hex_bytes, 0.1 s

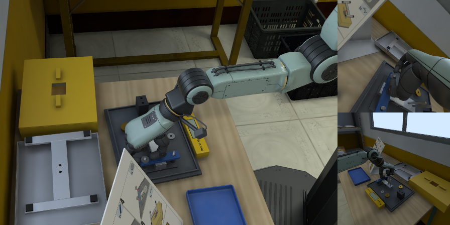R 3 903 645, 0 100 0, -96 0 -28, 13, tips 23 33 129, 24 76 130, 8 53 80, -13 50 70. Base. Camera 951, 6 74 67, 100 -8 0

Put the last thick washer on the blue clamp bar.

8018017B4800800800E4C8008008008008008008007FB8138017F981A800800800
